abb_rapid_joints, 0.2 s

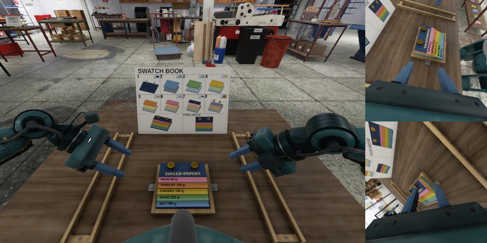R joints 64 75 -67 136 -94 57 96, 363 -168 120, 26 52 -81, -52 -64 -57, 39. L joints 33 68 -33 124 -72 69 -48, 356 172 127, 1 -71 -71, -100 0 -1, 62. Torso joints 399. Base. Head 0 39. Camera 114 0 478, 77 0 -64, 0 -100 0
T_ROB_R: MoveAbsJ [63.6,75.2,-67.4,136.5,-94.5,57.2,96.1], vmax, fine, tool0;
T_ROB_R: g_MoveTo 39.2;
T_ROB_L: MoveAbsJ [32.8,68.2,-32.9,124.4,-72.3,69.4,-47.9], vmax, fine, tool0;
T_ROB_L: g_MoveTo 61.7;
Set_torso [399.4];
Set_base [0.0,0.0,0.0];
Set_head [0.0,39.5];

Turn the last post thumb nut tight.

T_ROB_R: MoveAbsJ [62.3,79.0,-66.9,136.6,-91.8,53.8,91.9], vmax, fine, tool0;
T_ROB_L: MoveAbsJ [32.8,68.2,-32.9,124.3,-72.4,69.5,-47.8], vmax, fine, tool0;
Set_base [-0.1,0.1,0.0];
